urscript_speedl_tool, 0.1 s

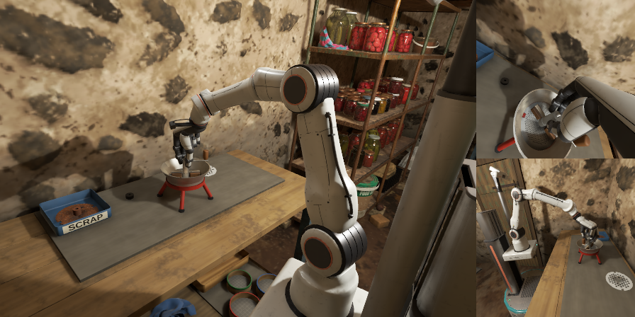R -170 484 1065, 5 100 5, -57 -1 82, 18, tips 21 47 176, 33 86 178, 8 87 178, -15 61 79, -31 60 72. Base. Camera 662, 3 39 92, 100 -8 0

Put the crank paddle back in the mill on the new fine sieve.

speedl(in_tool([0.000, 0.000, 0.000, 0.00, 0.00, 0.00]), a=5)
rq_move(186)
set_thumb([-0.001, -0.015, 0.000])
set_index([0.000, 0.010, 0.000])
set_middle([0.010, 0.017, 0.001])
set_ring([0.010, -0.010, 0.010])
set_little([-0.010, 0.010, 0.010])
set_base([0.000, 0.000, 0.00])
